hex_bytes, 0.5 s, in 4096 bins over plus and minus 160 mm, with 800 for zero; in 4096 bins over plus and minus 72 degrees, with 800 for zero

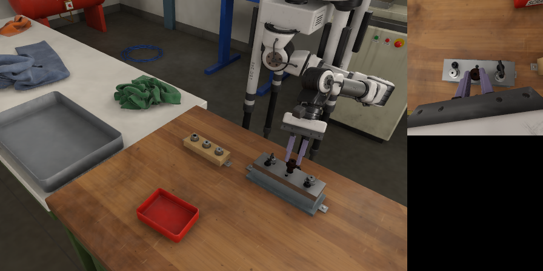R 262 568 605, -22 86 -46, -91 0 42, 21. Base. Camera 679, 1 63 78, 100 -2 0

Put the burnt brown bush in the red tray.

BB9AC16077E97F682EFEF800800800
